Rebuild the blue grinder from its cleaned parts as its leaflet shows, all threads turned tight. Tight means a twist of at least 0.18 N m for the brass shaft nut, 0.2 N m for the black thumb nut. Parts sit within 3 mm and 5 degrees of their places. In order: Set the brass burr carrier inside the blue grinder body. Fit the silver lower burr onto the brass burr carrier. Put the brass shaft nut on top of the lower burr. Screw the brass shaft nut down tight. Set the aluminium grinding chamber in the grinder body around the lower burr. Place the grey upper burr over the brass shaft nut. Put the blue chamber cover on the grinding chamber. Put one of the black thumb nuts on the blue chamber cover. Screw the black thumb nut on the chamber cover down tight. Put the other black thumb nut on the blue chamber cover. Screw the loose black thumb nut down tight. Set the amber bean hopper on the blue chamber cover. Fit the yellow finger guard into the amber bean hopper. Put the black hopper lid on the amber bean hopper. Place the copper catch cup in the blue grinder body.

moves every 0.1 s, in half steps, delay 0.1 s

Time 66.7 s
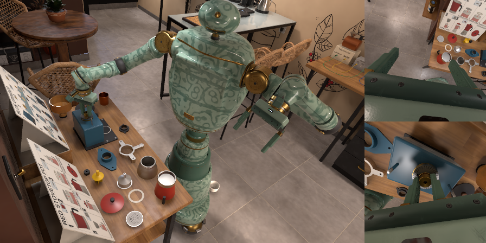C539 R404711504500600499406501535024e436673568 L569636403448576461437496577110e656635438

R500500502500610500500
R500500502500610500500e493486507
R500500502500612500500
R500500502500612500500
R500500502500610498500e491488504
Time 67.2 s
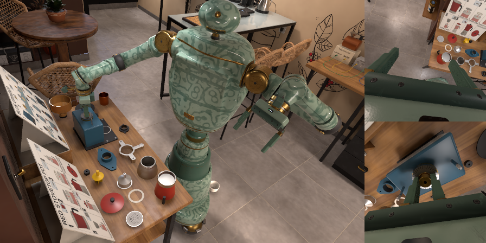C539 R404711504499600499479501598024e433669570 L569636403448576461437496577110e656635438

R500500502500610498500
R500500502500610500500
R500500502500610500500e493488503
R500500502500612500500
R500500502500612500500
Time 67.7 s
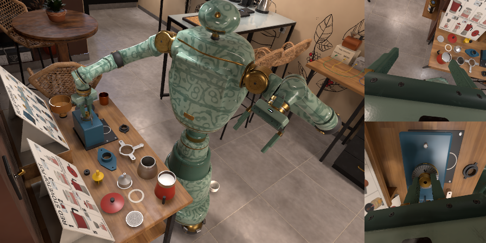C539 R404711504500600499572501569024e431665572 L569636403448576461437496577110e656635438

R500500502500610498500e494488501
R500500502500610498500
R500500502500612500500
R500500502502612500500e494490501
R500500502500610498500
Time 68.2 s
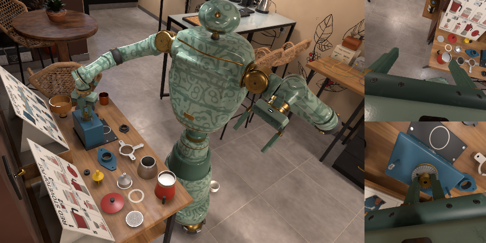C539 R404711504499600499597500474024e429661573 L569636403448576461437496577110e656635438

R500500502500610498500
R500500502500612500500e496490503
R500500502500604500500
R500500502500592498500
R500500502500576498500
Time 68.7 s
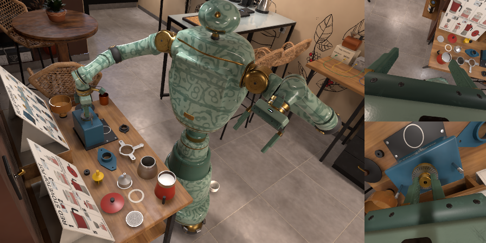C539 R404711504500600499533499406024e428659574 L569636403448576461437496577110e656635438

R498500502500558500500
R498500502500538500500
R498500502500518500500
hold
R498500502500502500500
